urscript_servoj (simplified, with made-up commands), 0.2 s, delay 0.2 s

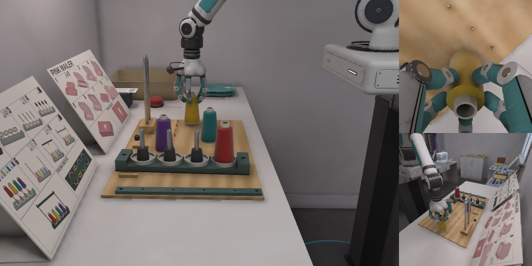R joints 28 48 91 0 41 76, 575 -278 109, 0 0 -100, -24 -97 0, 39, tips 0 -27 146, 26 -8 146, 16 23 146, -16 22 146, -27 -8 146. Torso joints 729. Base. Camera 562 1058 471, -1 -94 -35, -100 1 1
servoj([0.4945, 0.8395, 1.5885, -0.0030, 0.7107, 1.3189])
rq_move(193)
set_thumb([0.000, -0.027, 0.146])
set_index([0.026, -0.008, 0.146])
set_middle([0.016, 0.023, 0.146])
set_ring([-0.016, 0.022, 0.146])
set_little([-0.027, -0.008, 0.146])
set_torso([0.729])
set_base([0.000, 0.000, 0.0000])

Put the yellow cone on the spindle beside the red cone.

servoj([0.4045, 0.6668, 1.7167, -0.0038, 0.7538, 1.4179])
rq_move(216)
set_thumb([0.000, -0.014, 0.140])
set_index([0.009, -0.003, 0.137])
set_middle([0.005, 0.007, 0.137])
set_ring([-0.006, 0.008, 0.138])
set_little([-0.008, -0.003, 0.137])
